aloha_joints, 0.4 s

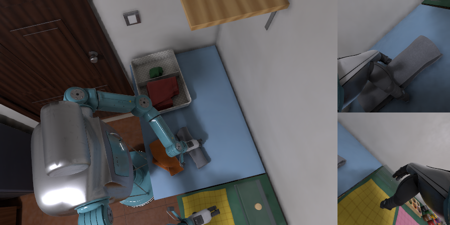R joints 2 87 -27 130 11 -42 80, 427 -363 988, 28 0 -96, 96 0 28, 80, tips 15 -1 124, 21 94 126, 4 94 125. L joints 60 -2 -98 66 19 -73 99, 495 -34 816, 3 1 -100, -98 -19 -3, 96, tips 15 12 123, 21 -102 125, 4 -106 126. Torso joints 383. Base. Camera 363 -256 2044, 5 37 -93, 95 -32 -7
[1.046, -0.029, -1.706, 1.151, 0.338, -1.279, 1.720, 1.00, 0.015, 0.012, 0.123, 0.021, -0.102, 0.125, 0.004, -0.106, 0.126, 0.030, 1.522, -0.476, 2.270, 0.186, -0.733, 1.390, 0.84, 0.015, -0.001, 0.124, 0.021, 0.094, 0.126, 0.004, 0.094, 0.125, 0.383, 0.000, 0.000, 0.000]

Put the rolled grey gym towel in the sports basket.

[1.046, -0.028, -1.706, 1.152, 0.337, -1.279, 1.721, 0.88, 0.015, 0.000, 0.125, 0.021, -0.099, 0.125, 0.004, -0.101, 0.125, 0.031, 1.522, -0.476, 2.270, 0.185, -0.733, 1.390, 0.84, 0.015, -0.001, 0.124, 0.021, 0.094, 0.126, 0.004, 0.094, 0.125, 0.383, 0.000, 0.000, 0.000]
